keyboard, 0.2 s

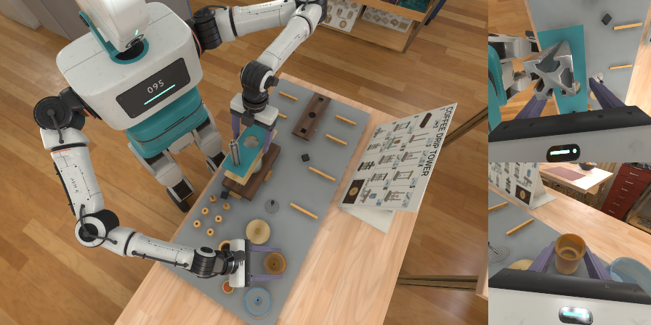R 66 883 31, 82 58 0, 0 0 -100, 67. L -12 728 396, -8 99 -15, 87 -1 -50, 98. Base. Camera 970, -4 91 40, 100 5 0

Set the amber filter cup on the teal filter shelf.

R> r14 x10 L> r16 w2
